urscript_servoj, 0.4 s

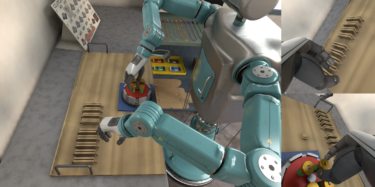R joints 110 17 -102 110 62 -56 63, 468 58 964, 2 3 -100, 75 67 4, 15, tips 14 26 124, 15 68 126, 6 44 74. L joints 83 71 -68 104 82 -61 6, 539 338 975, 0 1 -100, -90 44 0, 25, tips 15 -27 124, 24 -67 125, 6 -67 125. Torso joints 261. Base. Camera 508 676 1552, -8 -69 -72, -100 4 8
servoj([1.9195, 0.2989, -1.7771, 1.9155, 1.0787, -0.9729, 1.1081]) # right
rq_move(216) # right
set_thumb([0.014, 0.026, 0.124]) # right
set_index([0.015, 0.068, 0.126]) # right
set_middle([0.006, 0.044, 0.074]) # right
servoj([1.4513, 1.2334, -1.1822, 1.8104, 1.4305, -1.0697, 0.1067]) # left
rq_move(188) # left
set_thumb([0.015, -0.027, 0.124]) # left
set_index([0.024, -0.067, 0.125]) # left
set_middle([0.006, -0.067, 0.125]) # left
set_torso([0.261])
set_base([0.000, 0.000, 0.0000])

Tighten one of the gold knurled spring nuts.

servoj([1.9190, 0.2996, -1.7774, 1.9146, 1.0795, -0.9716, 1.1065]) # right
rq_move(242) # right
set_thumb([-0.002, 0.033, 0.124]) # right
set_index([0.031, 0.061, 0.125]) # right
set_middle([0.006, 0.043, 0.074]) # right
servoj([1.4516, 1.2312, -1.1825, 1.8087, 1.4297, -1.0706, 0.1070]) # left
rq_move(187) # left
set_thumb([0.015, -0.026, 0.124]) # left
set_middle([0.006, -0.066, 0.125]) # left
set_base([0.000, 0.000, -0.0001])
